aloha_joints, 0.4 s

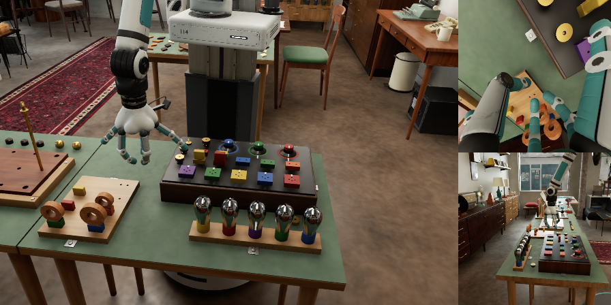R joints 2 46 107 0 27 -14, 556 -20 118, -1 0 -100, 98 20 -1, 31, tips 0 -24 146, 111 -36 130, 14 19 146, -14 19 146, -113 -37 129. Torso joints 812. Base. Camera 1265 424 633, -82 -23 -53, -29 96 3
[0.041, 0.807, 1.873, -0.002, 0.469, -0.238, 0.20, 0.000, -0.024, 0.146, 0.111, -0.036, 0.130, 0.014, 0.019, 0.146, -0.014, 0.019, 0.146, -0.113, -0.037, 0.129, 0.812, 0.000, 0.000, 0.000]

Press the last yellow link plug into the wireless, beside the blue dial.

[0.196, 0.982, 1.595, -0.002, 0.563, -0.382, 0.20, 0.000, -0.024, 0.146, 0.111, -0.036, 0.130, 0.014, 0.019, 0.146, -0.014, 0.020, 0.146, -0.112, -0.036, 0.130, 0.812, 0.000, 0.000, 0.000]
